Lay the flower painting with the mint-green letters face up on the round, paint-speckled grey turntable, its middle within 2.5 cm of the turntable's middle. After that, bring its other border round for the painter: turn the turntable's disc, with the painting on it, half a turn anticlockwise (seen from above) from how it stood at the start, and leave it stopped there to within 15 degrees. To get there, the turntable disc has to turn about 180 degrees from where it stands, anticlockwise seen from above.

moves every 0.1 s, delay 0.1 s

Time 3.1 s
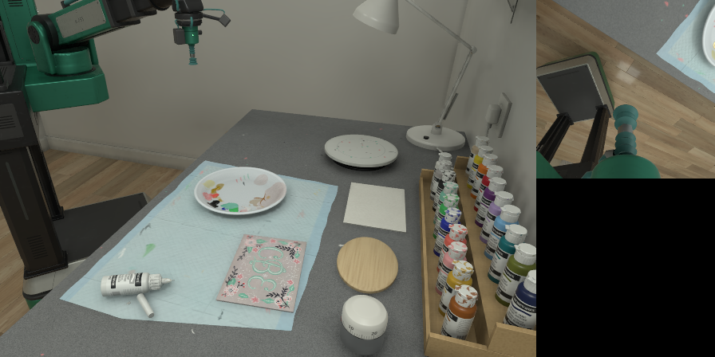C529 R450558511500600500544500410040e430517524

hold
R501501497
R503502491500501500500
R506504481500502500500
R509507472500503500500
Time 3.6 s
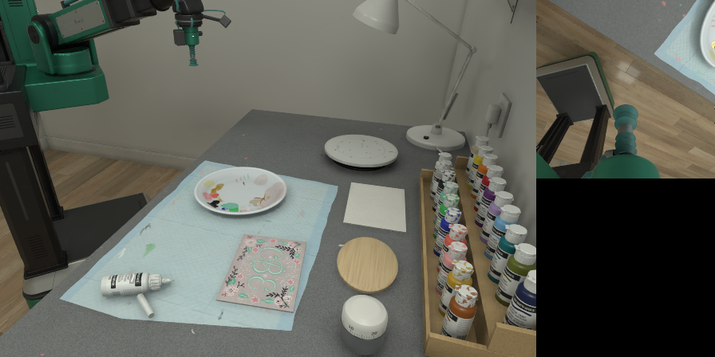C529 R451559509500600500543500410040e430517523

R512510464500504500500
R515511456500504500500
R517512449500505500500
R517513447500505500500
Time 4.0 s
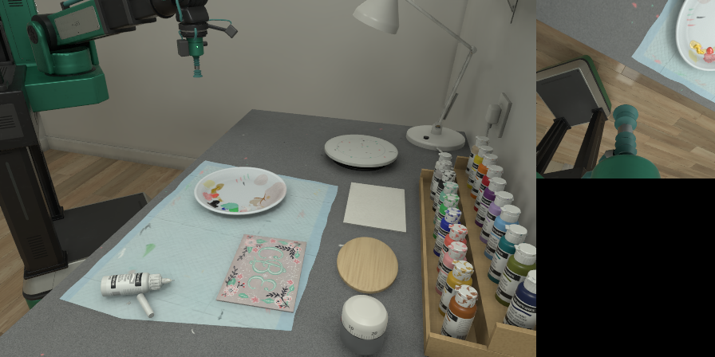C529 R456563492500600500539500408040e436520509

R516514447500505500500
R517514446499505500500
R517513448499505500500
R517514447500505500500
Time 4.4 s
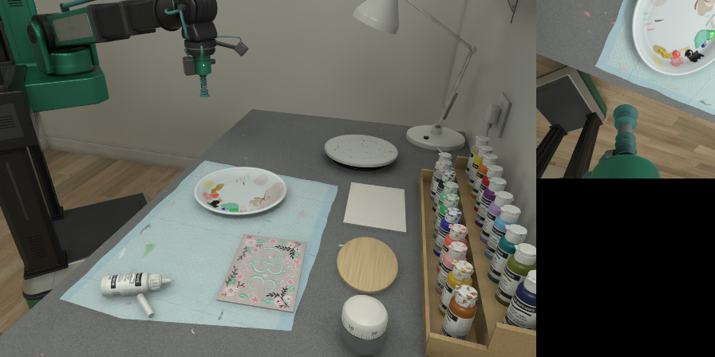C529 R463569469500600500531500405040e444524489

R517515448500505500500
R517515447499505500500
R517515448499505500500
R516516449500505500500
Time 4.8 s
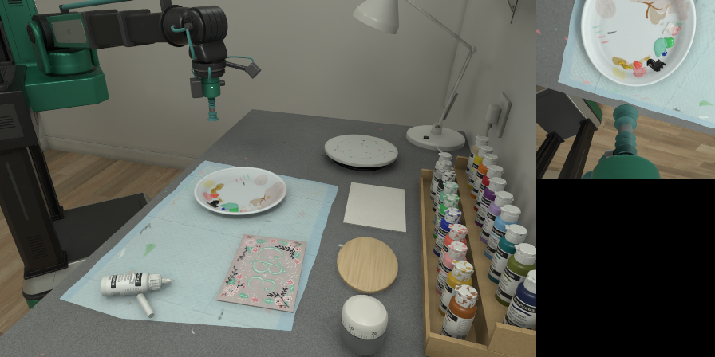C529 R470575447500600500525500403040e452529467

R517517448500505500500
R517518448500505500500
R516517449500505500500
R516517449500505500500
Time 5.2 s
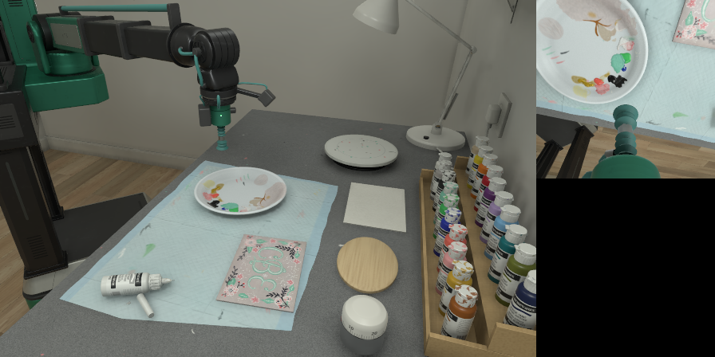C529 R477582425500600500517500401040e459535446

R516519449499505500500
R517520449499505500500
R517520450500505500500
R516520452500505500500
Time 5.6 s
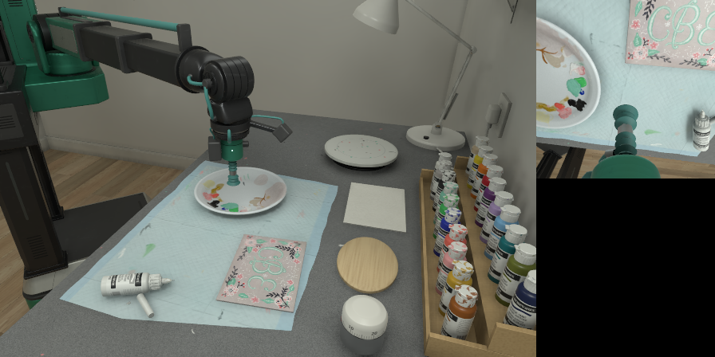C529 R483591403500600500510500400040e467542425

R514519455500504499500
R511516464500504499500
R509513472499503500500
R506510481499502500500
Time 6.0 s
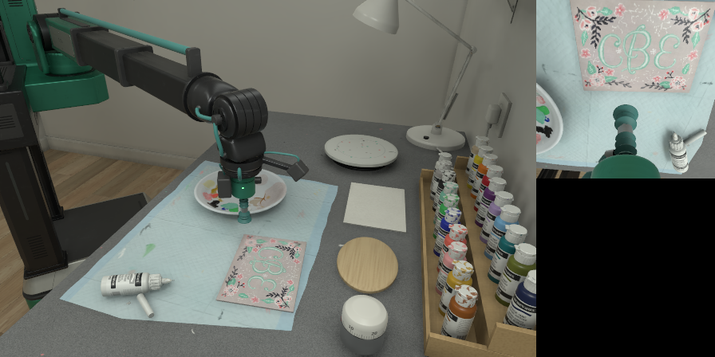C529 R489598386500600501504500400040e472549407

R503505489500501500500
hold
hold
R500500501
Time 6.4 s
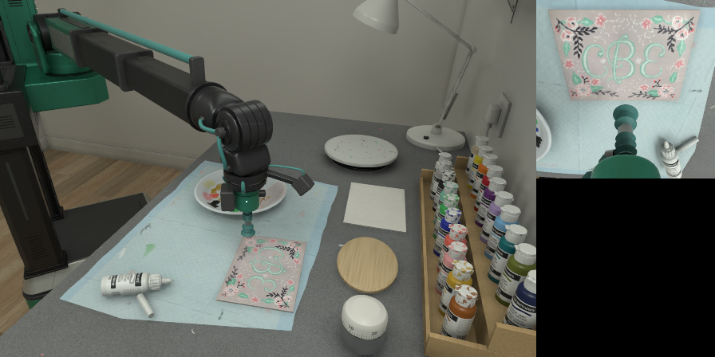C529 R490600382500600500502500400040e474552401

hold
R501501500
R503504499
R506509498
R510516498
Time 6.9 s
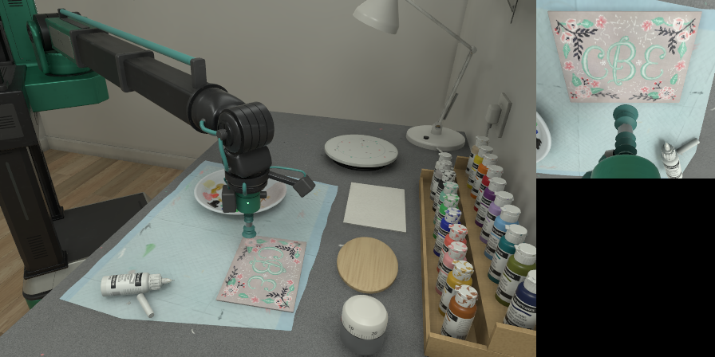C529 R491601382500600500502500400040e475552401

R514522498
R514527497
R511529497
R507526499
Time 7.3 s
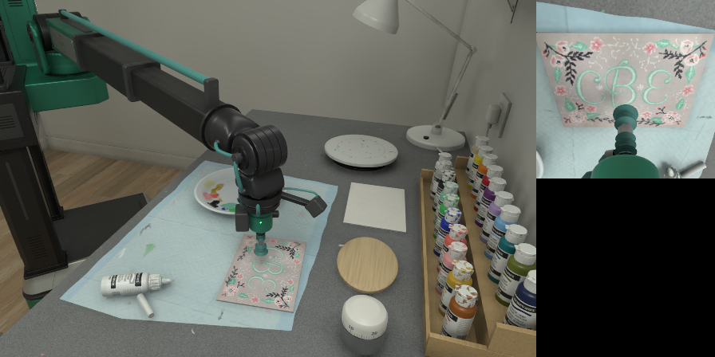C529 R496611380500600500502500400040e480560400

R504520500500500500460
R501515500
R500510500
hold
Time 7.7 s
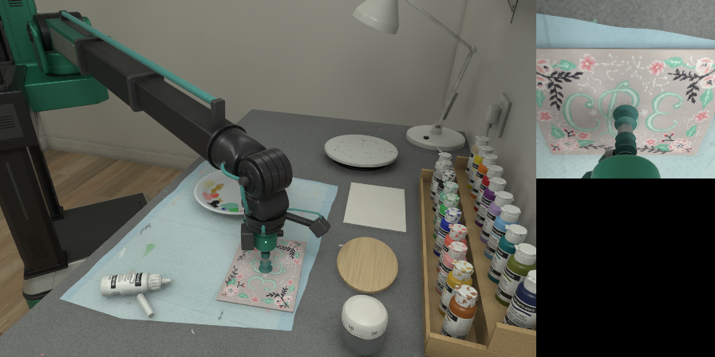C529 R497619380500600500502500400040e482569399

hold
hold
R500495500
R500489501
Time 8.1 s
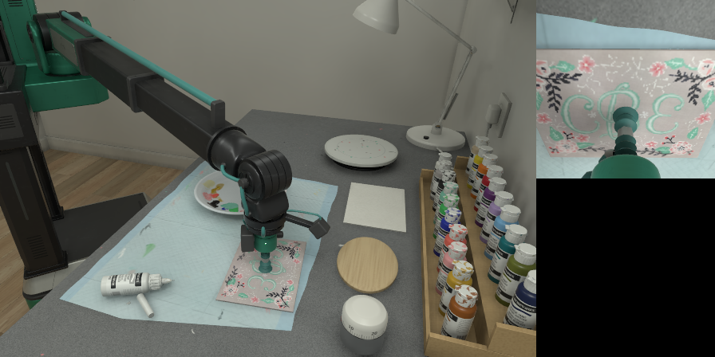C529 R497620380500600500502500400000e481569399

R500481502
R501476504
R501478506
R501485506
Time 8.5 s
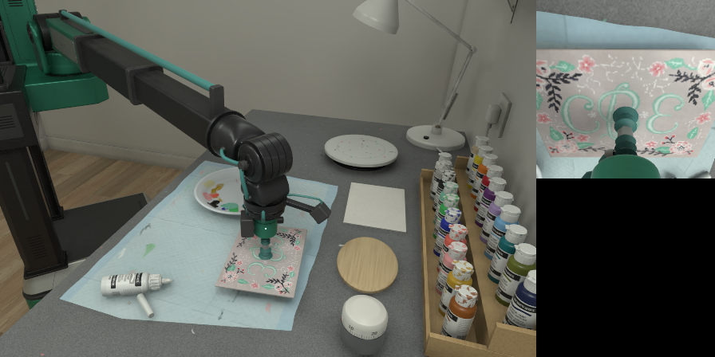C529 R497612381500600500502500400000e481563400

R501492504
hold
hold
hold
R503498505500501500500
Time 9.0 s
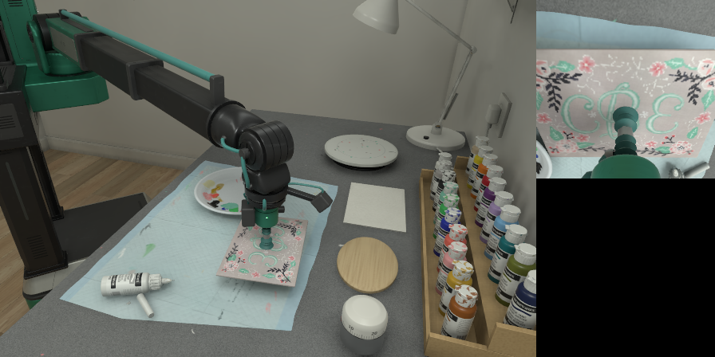C529 R498609383500600500502500400000e482559402

R506495511500503500500
R511491520500506500500
R516488527500509500500
R522487535500511500500
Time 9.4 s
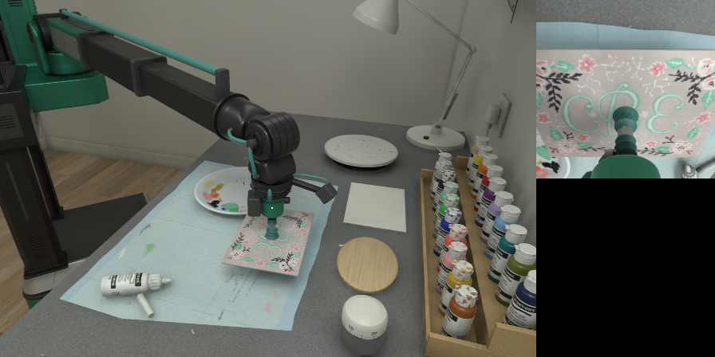C529 R501606388500600500496500400000e484558406

R526487542500512500500
R527489546500513500500
R529491549500513500500
R529494548500513500500
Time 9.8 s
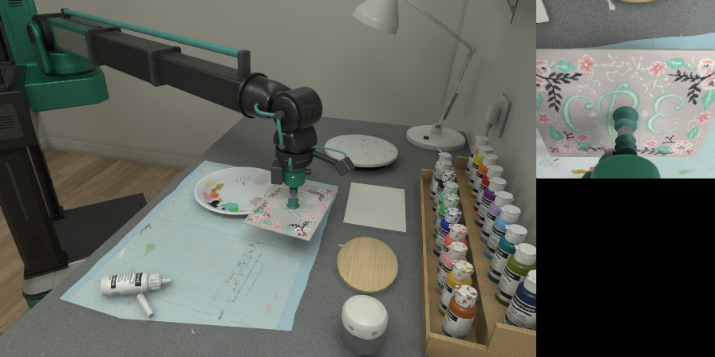C529 R512601406500600500479500402000e493553422

R529497549500513500500
R529499549500513500500
R530499549500512500500
R530500549501512500500
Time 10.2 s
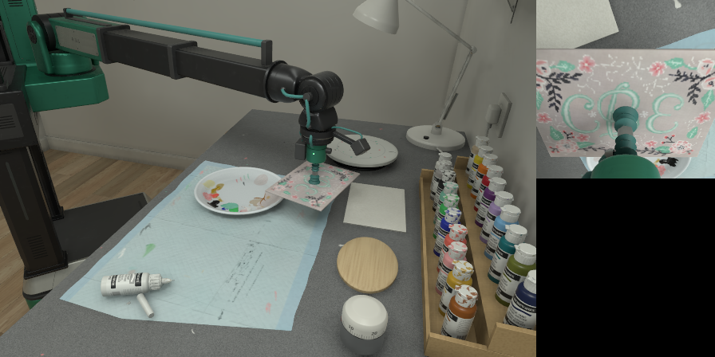C529 R524600426500600500460499408000e504552440

R529500549501513500500
R529500549500513499500
R529500549500513499500
R529501549500513500500
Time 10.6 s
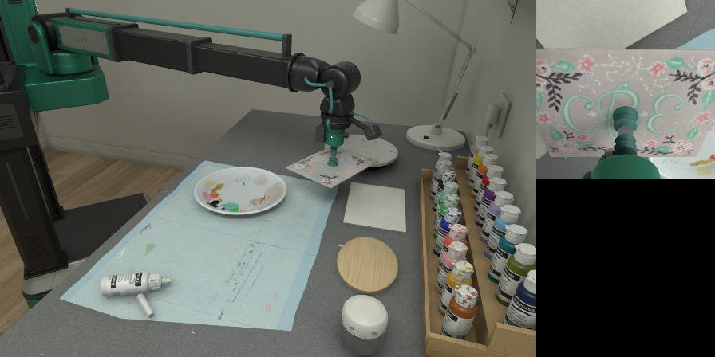C529 R537600447500600500444500417000e515552459

R529502548500513500500
R529503548500511500500
R530504549501510500500
R529506548500507500500
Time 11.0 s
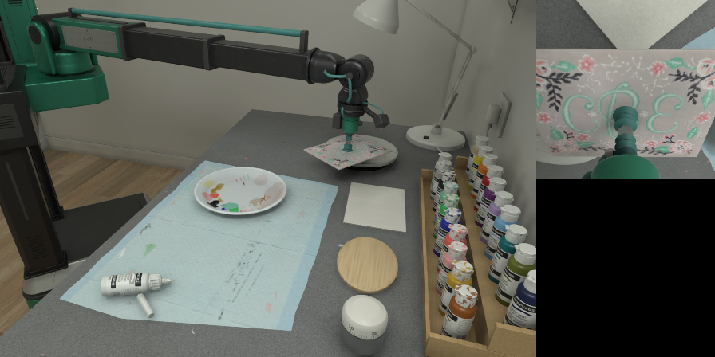C529 R550601467500600500431500428000e526552478

R529508548500504500500
R526510544
R522512536
R515516525
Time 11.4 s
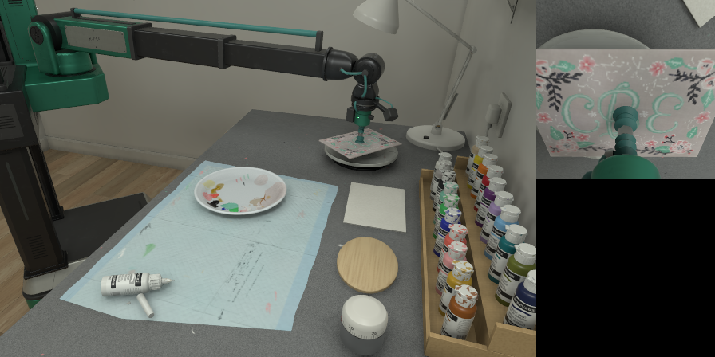C529 R561605486500600500427500432000e538555495

R508519514
R502516505
R501511501
R500505500
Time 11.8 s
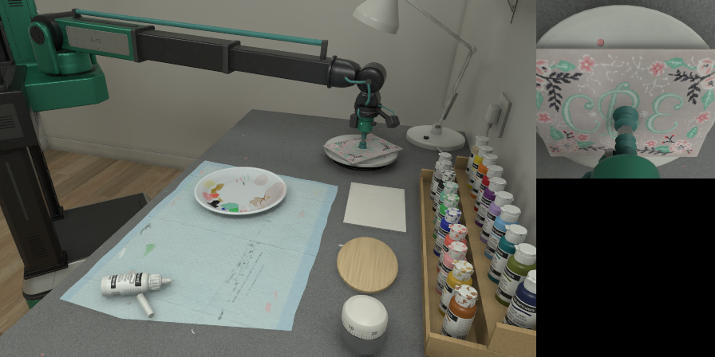C529 R565612492500600500427500432000e542562501

hold
R500502500
hold
R500502500500501500530
hold
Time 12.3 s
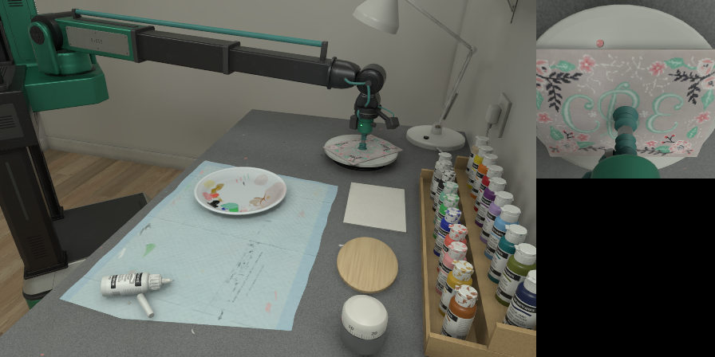C529 R565612492500600500427500432000e542562501

R500502500500500500500
hold
hold
hold
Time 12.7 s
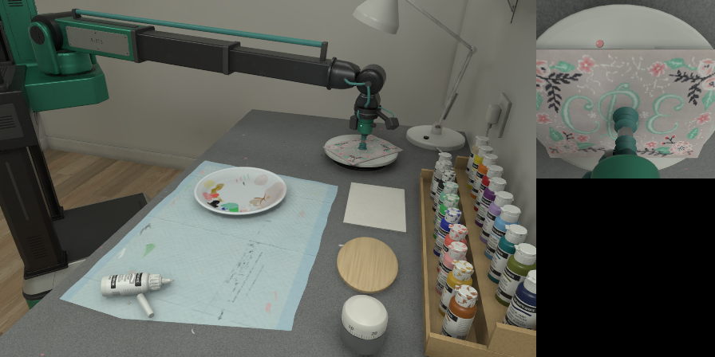C529 R565612492500600500426500432040e541563501

R500500500
R500496500
R499492501
R496489508
R492488516
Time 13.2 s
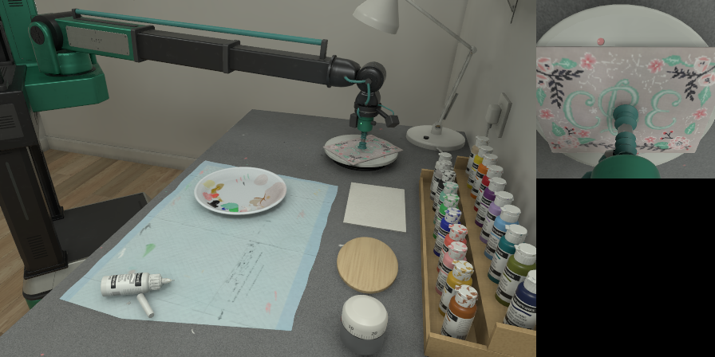C529 R564610492500600500426500432040e541561501

R486491525
R483497531
R482500533
R484503529
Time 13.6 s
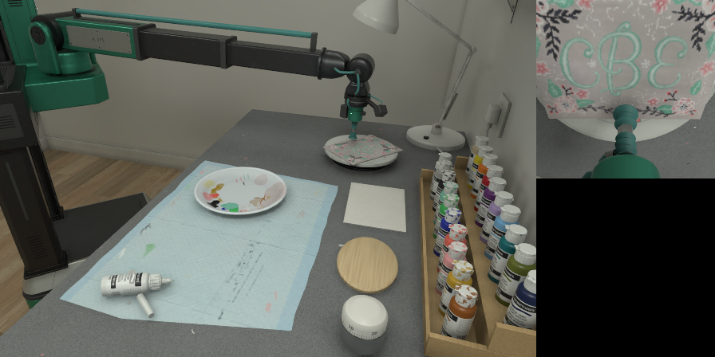C529 R559608503500600500427500432040e536558510

R490508519
R495513509500500500460
R499514503
R500511501
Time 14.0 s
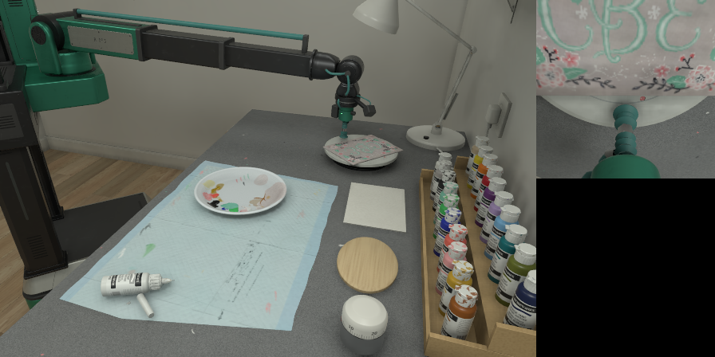C529 R555611510500600500427500432040e531561518

R500506500
hold
hold
R499501499500498500500
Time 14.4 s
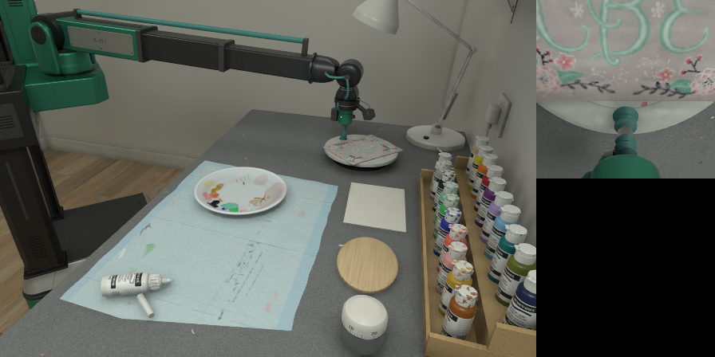C529 R555613510500600500427500432000e531563519

R497501498500495500500
R495501496500491500500
R493501495500487500500
R491501492500482500500
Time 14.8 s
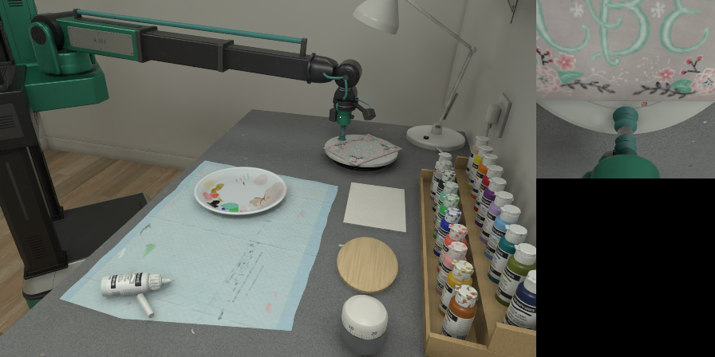C529 R553613509500600500433500425000e530563518

R489501489500478500500
R488501486500472500500
R488501482500468501500
R489501479500465501500
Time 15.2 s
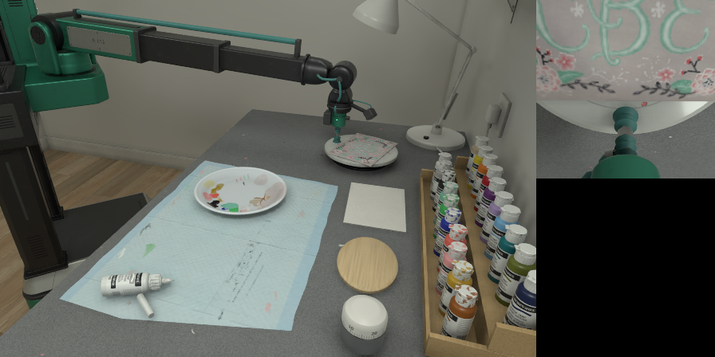C529 R549613504500600500465500407000e526563514

R491501477500463500500
R494501475500462500500
R498501474500461500500
R501501474500461500500
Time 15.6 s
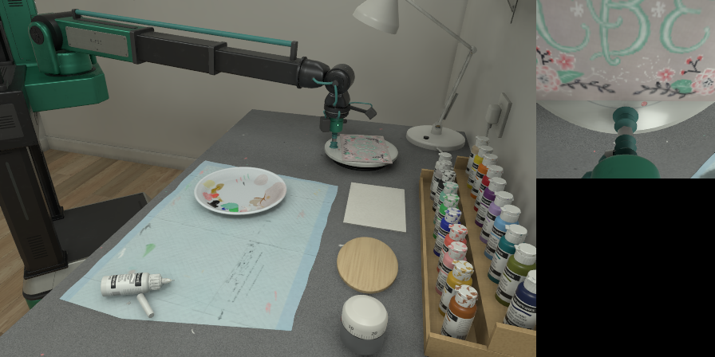C529 R545613495500600500518500402000e523563506

R505501474499462500500
R508501476499462500500
R511501476500461500500
R515501478500461500500
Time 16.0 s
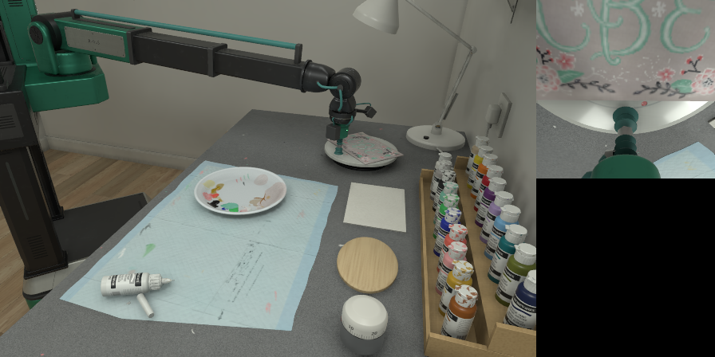C529 R548613485500600500568500427000e525563497

R518501480500461500500
R520501484500461500500
R522501486500461500500
R524501490499461500500
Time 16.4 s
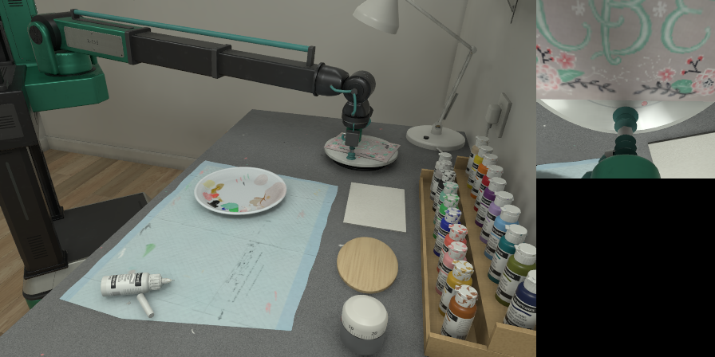C529 R555613477500600500597500476000e532563489

R525501493499462500500
R525501496500463500500
R523501499500466500500
R520501502500470500500
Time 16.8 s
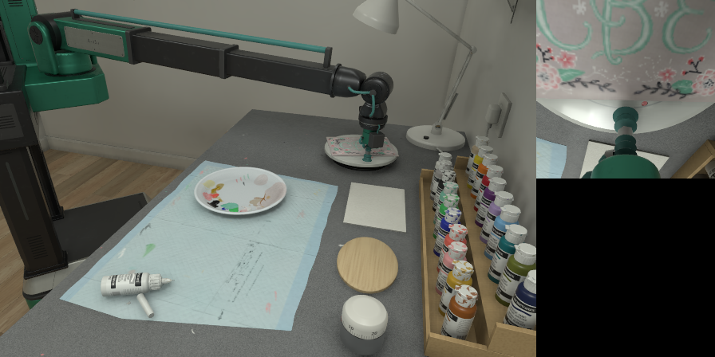C529 R565613475500600500595500530000e542563486

R518501503500474500500
R514501503500479500500
R511501503500484500500
R508501502500490500500
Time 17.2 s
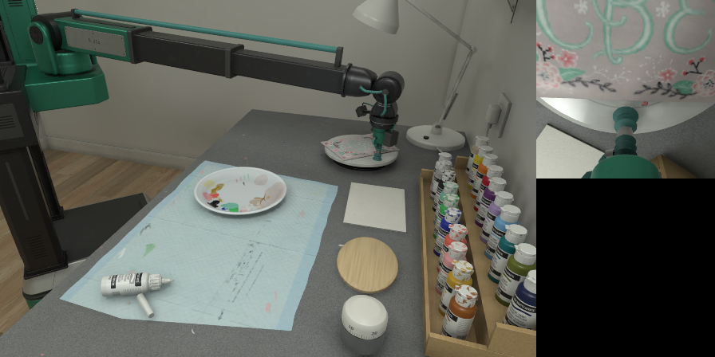C529 R572613477500600500579500562000e549563487

R505501501500494500500
hold
hold
hold
R501501499500500500530
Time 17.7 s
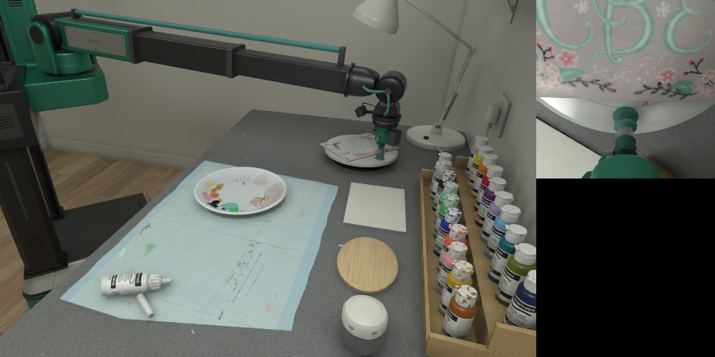C529 R573613477500600500573500568000e551564488

hold
hold
hold
hold
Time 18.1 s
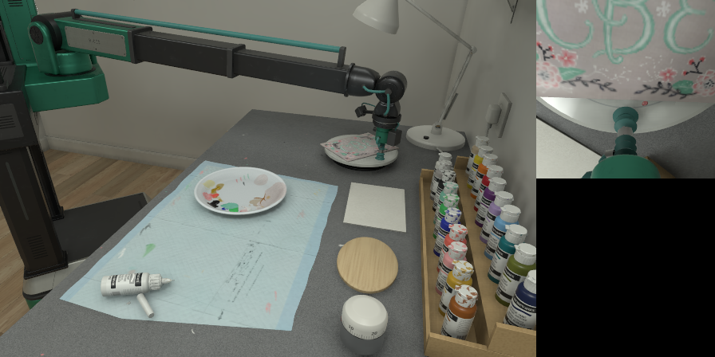C529 R573613477500600500573500568040e551563488

R501501500
R501498500
R501492500
R498483498
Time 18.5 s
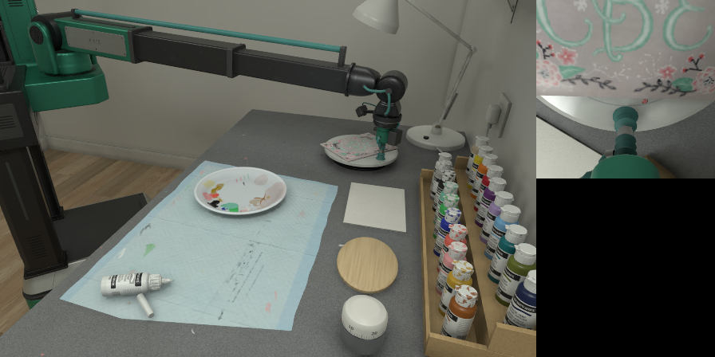C529 R573612477500600500573500568040e551563488

R494473496
R486468491
R477468484
R471471479
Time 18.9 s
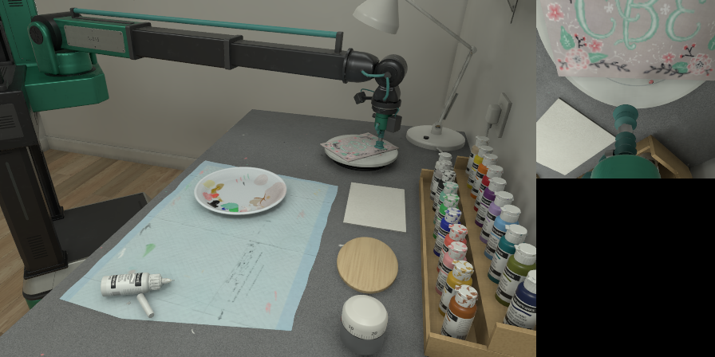C529 R569602474500600500573500568040e548554486

R472475480
R477482484
R484488488
R491493493
